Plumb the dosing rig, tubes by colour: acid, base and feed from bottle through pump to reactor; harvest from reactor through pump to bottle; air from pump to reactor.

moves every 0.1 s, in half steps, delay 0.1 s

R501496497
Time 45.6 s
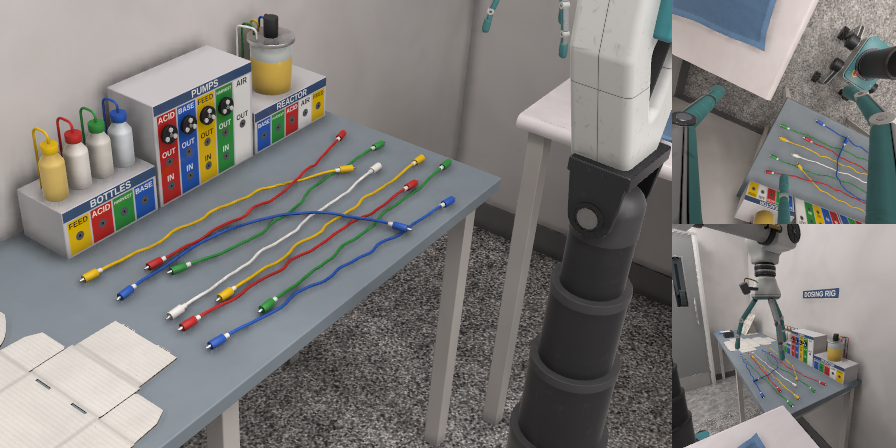C533 R604672683500600500435500424175t500404700i583548700m417548700e690604660

R500498496
R486498485t500505500i495497500m505497500
R461498463t500511500i491495500m509495500
R437498443t500512500i490494500m510494500
R423496432t500511500i491495500m509495500
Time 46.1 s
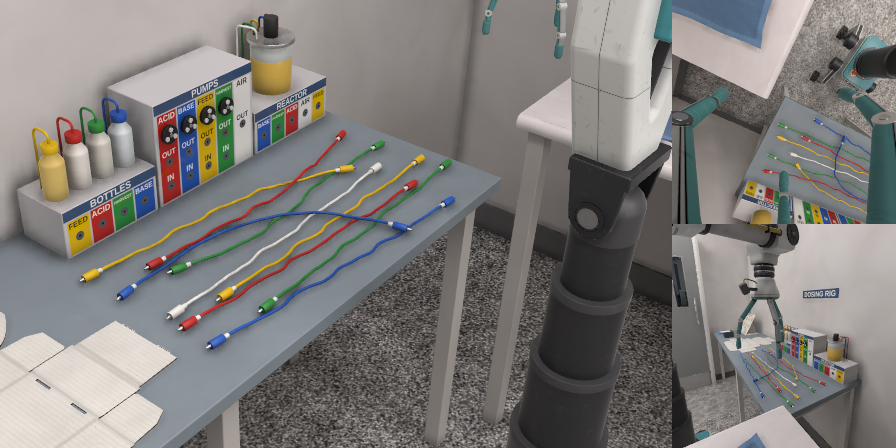C533 R600672679500600500435500424158t500415700i574543700m426543700e686610662

R433496440t500511500i490495500m510495500
R457496461t500511500i491495500m509495500
Rt500511500i491494500m509494500
Rt500511500i491494500m509494500
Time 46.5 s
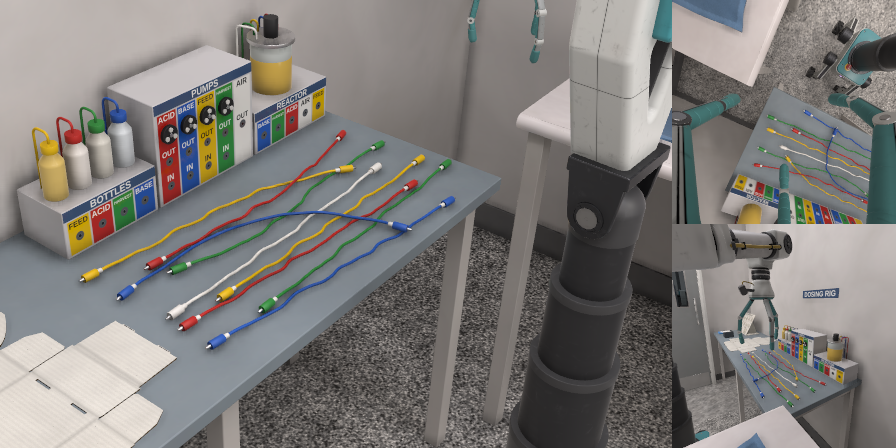C533 R591672672500600500435500424131t500429700i562536700m438536700e677620666

Rt500511500i490494500m509494500
Rt500511500i490495500m510495500
Rt500511500i490495500m510495500
Rt500511500i490494500m510495500
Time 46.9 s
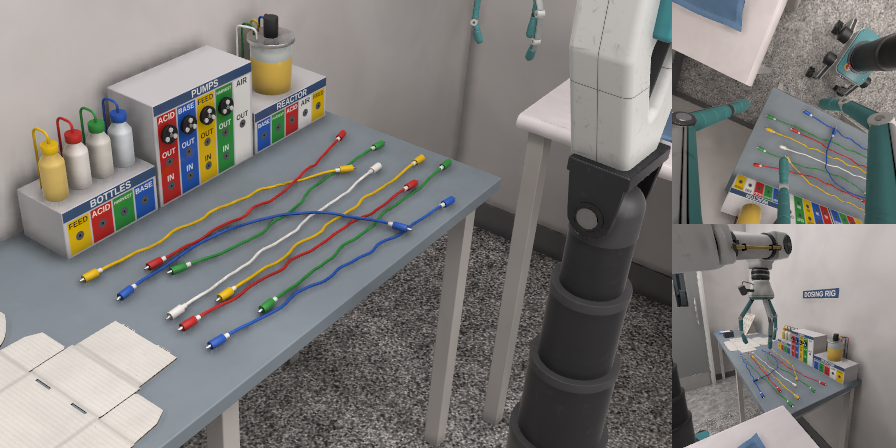C533 R591672672500600500435500424102t500444700i550529700m450529700e677620666

R499496494t500511500i490494500m510494500
Rt500512500i490494500m510494500
Rt500512500i490494500m510494500
R499496494t500512500i490494500m510494500
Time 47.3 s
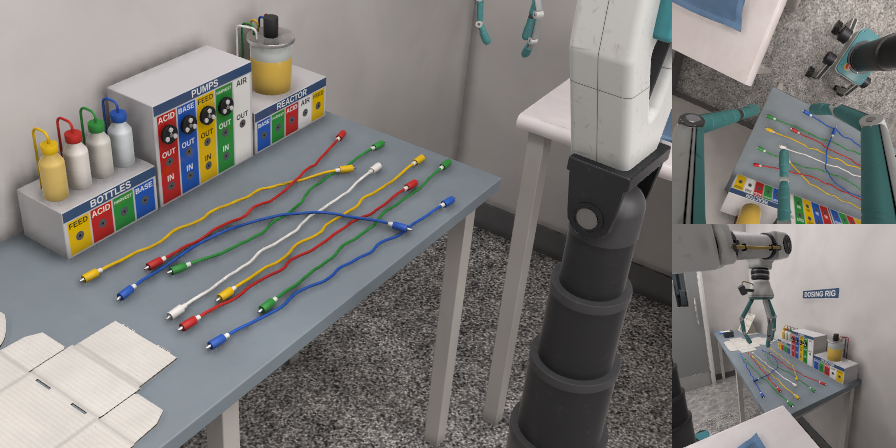C533 R591672671500600500435500424068t500461700i536520700m464521700e677620666

R500496496t500512500i489494500m511494500
Rt500513500i489494500m511494500
Rt500513500i489494500m511494500
Rt500506500i491495500m510494500
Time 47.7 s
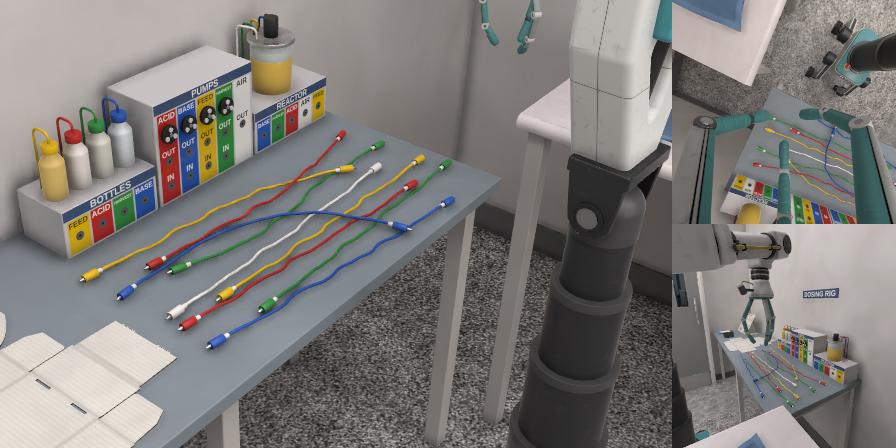C533 R591672671500600500435500424040t500476700i524514700m476514700e677620666

Rt500504500i495497500m505497500
Rt500506498i494497498m505497498 B501501501
Rt500501500i499499500m501499500 B505507507
Rt500499500 B512518517
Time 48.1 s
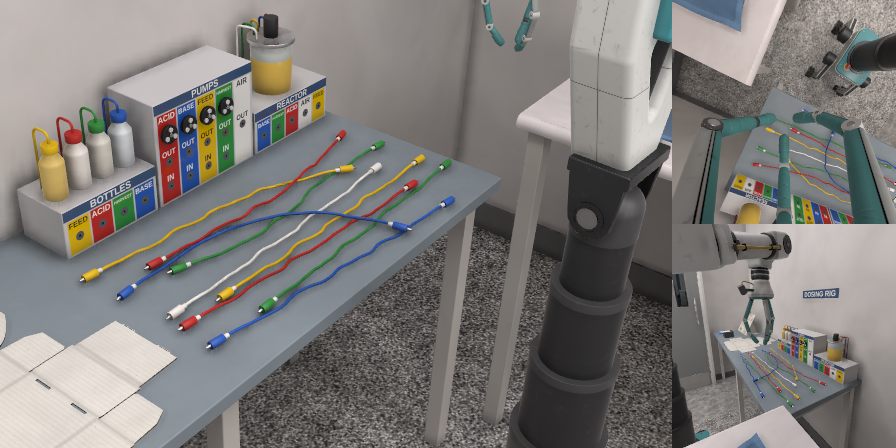C533 R590672671500600500435500424025t500482699i516510699m483510699e674620666

B521531529
B527542539
B531549545
B532550547
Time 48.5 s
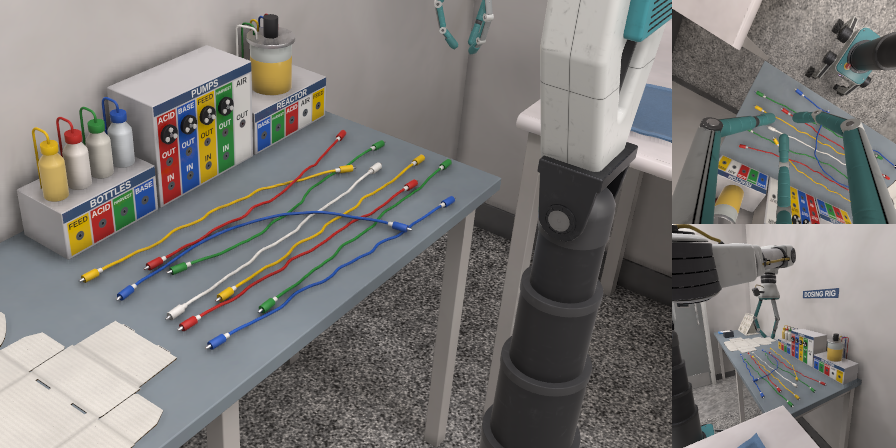C533 R557672663500600500444500417028t500480699i518510700m482510700e640621667

B531546545
B527538538
B520527528
B511514516
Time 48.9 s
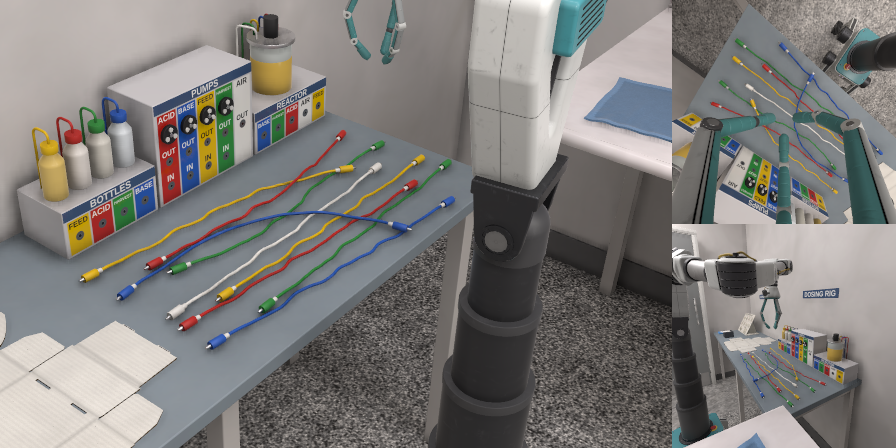C533 R522671649501600500453501412028t500480699i518510700m482510700e608620664

hold
hold
hold
hold
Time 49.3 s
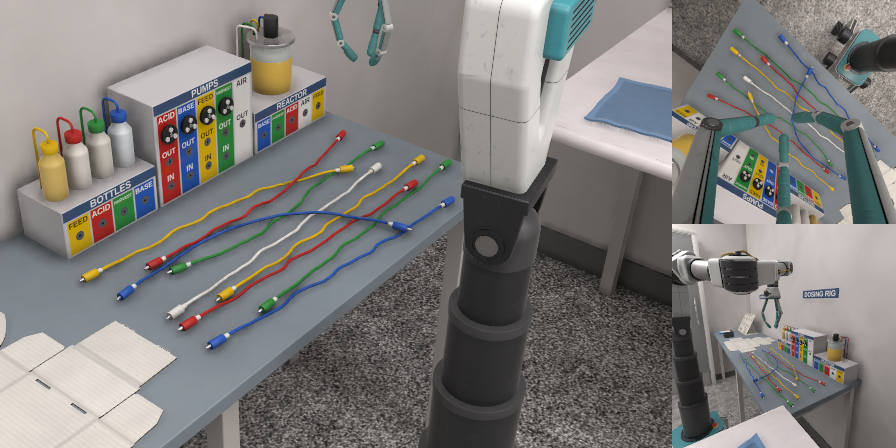C533 R522672651500600499454499411028t500480699i518510700m482510700e608619665

hold
hold
hold
hold
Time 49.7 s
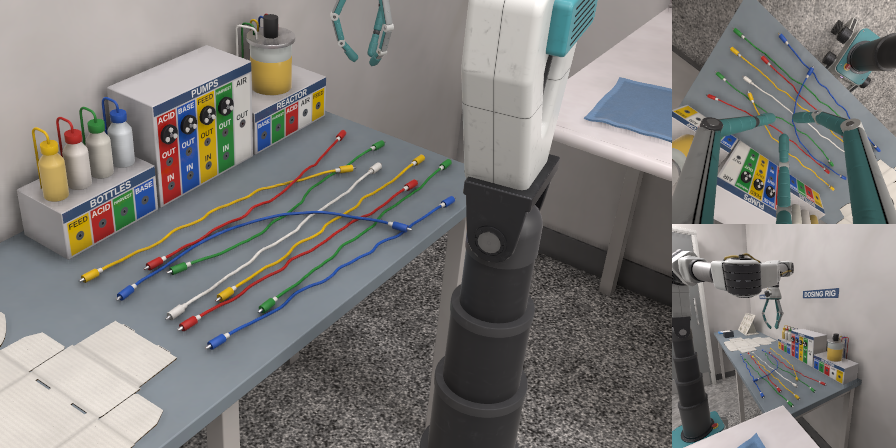C533 R521672649500600500454500411028t500480699i518510700m482510700e606620664

hold
hold
hold
hold
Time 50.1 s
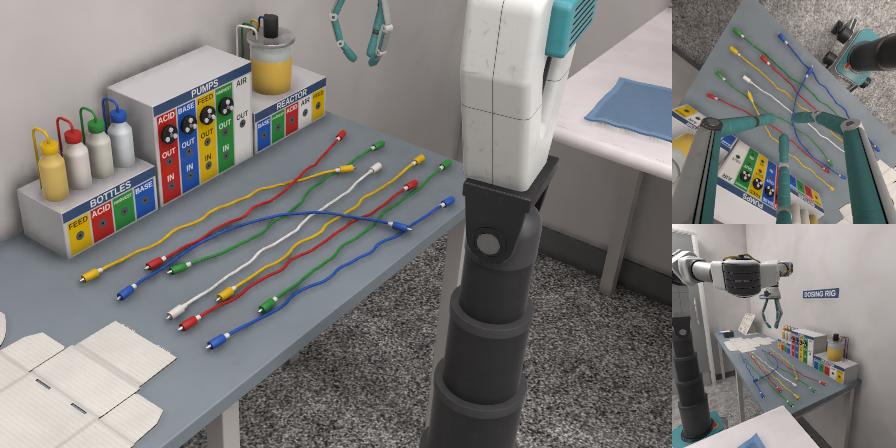C533 R521672650500600500454500411028t500480699i518510700m482510700e606620664

hold
R501502496
R501514496e508512499
R501534496e508530499
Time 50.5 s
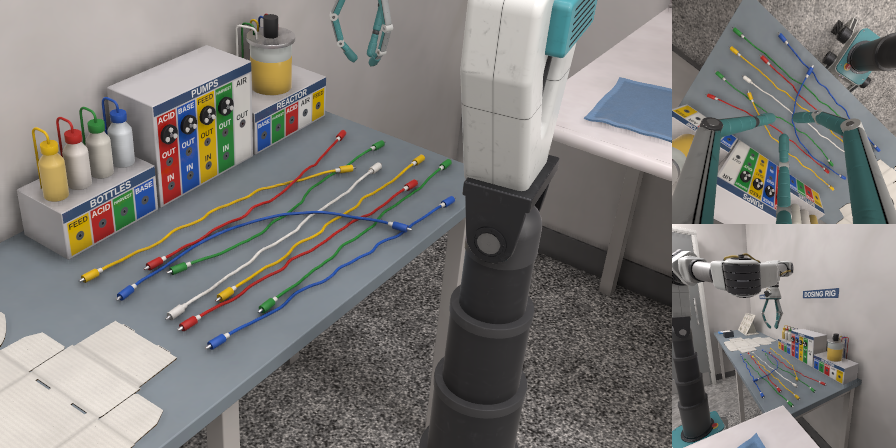C533 R521672650500600500454500411028t500480699i518510700m482510700e606620664

R501552497e508546499
R499562498e508552499
R499562498e508552499
R501554496e506550500
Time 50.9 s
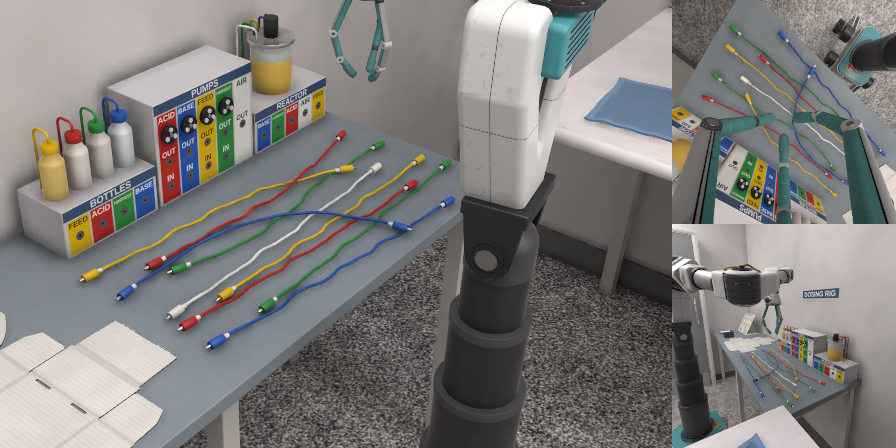C533 R521684650500600500454500411028t500480699i518510700m482510700e606629664

R501536496e506544500
hold
hold
hold
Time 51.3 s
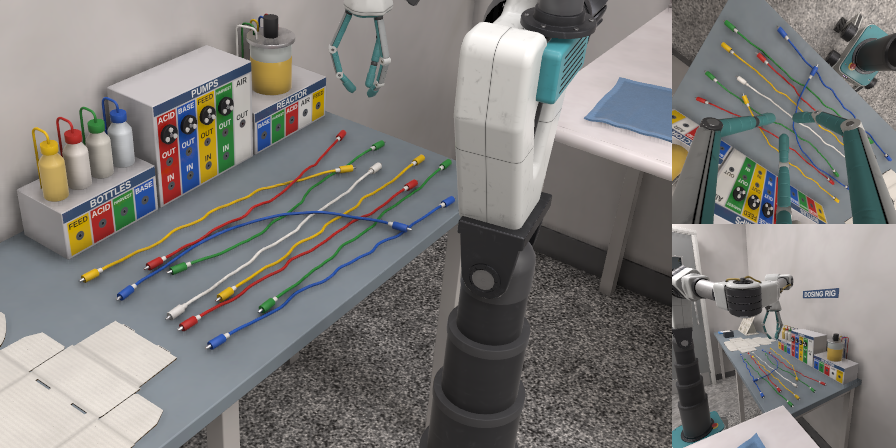C533 R521687650500600500454500411028t500480699i518510700m482510700e606635664

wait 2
R498500494500498500500
R496500489499496503500
R491502480495490504500
R485504467492482507500e506492500
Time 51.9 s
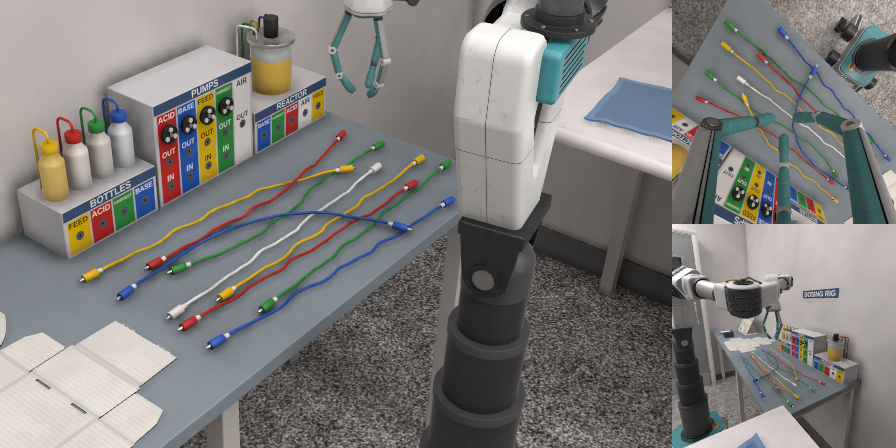C533 R521687649499600499455499411028t500480699i518510700m482510700e606635664

R477506455487476511500e506492500
R470506440483468514500e504492501
R464506428478462518500e504492501
R461506414476456523500e506490500
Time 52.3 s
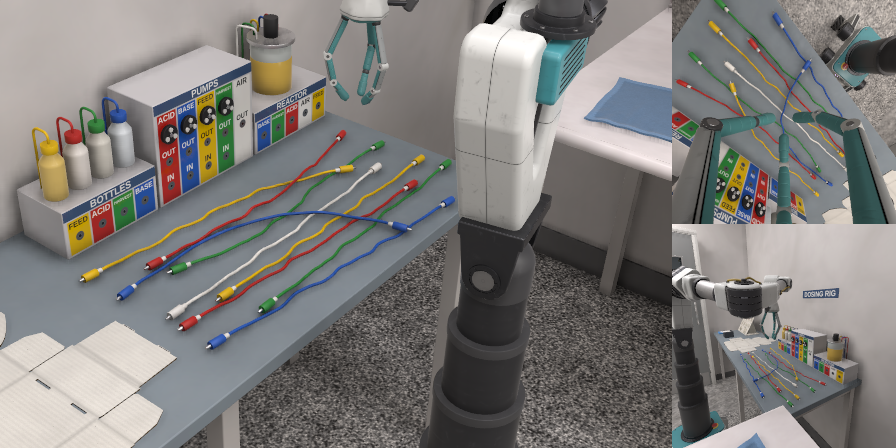C533 R517689641494599491469490405028t500480699i518510700m482510700e605635665

R458502402471454526500e506490500
R456496390468450531500e506490500
R453490381466448536500e509488501
R450482373464448543500e506488500
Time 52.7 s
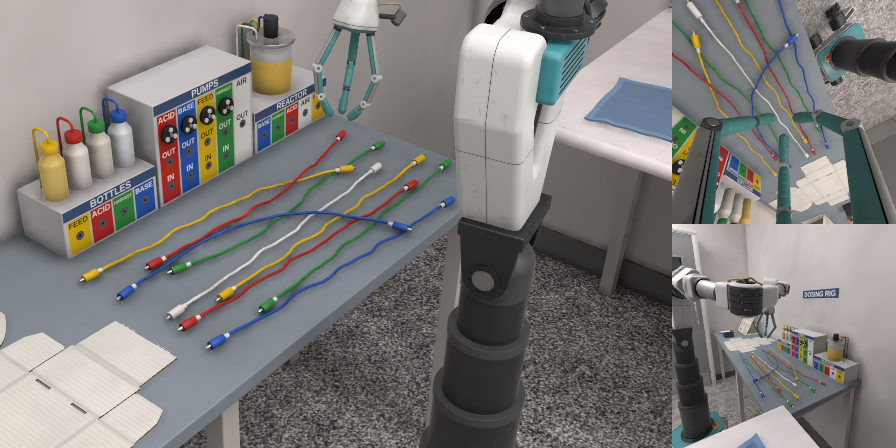C533 R508689621483594470503470405028t500480699i518510700m482510700e604635665

R449472369463452548500e506488500
R447460370460456553500e508492499
R446450373460460557500e506490500
R442444382461468561500e506486500
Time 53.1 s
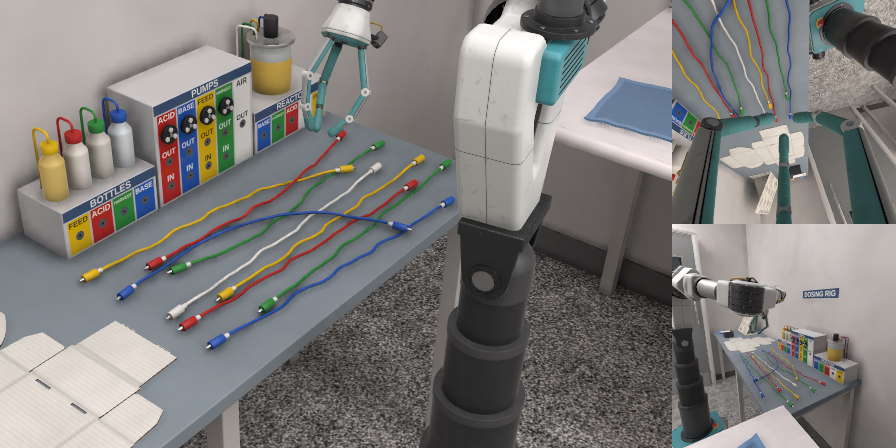C533 R498682599470578445537456418028t500480699i518510700m482510700e604634665

R437438397464478564500e511488501
R433436417469490565500e508486499
R426438440473500566500e508490499
R422446467480512561500e508490499
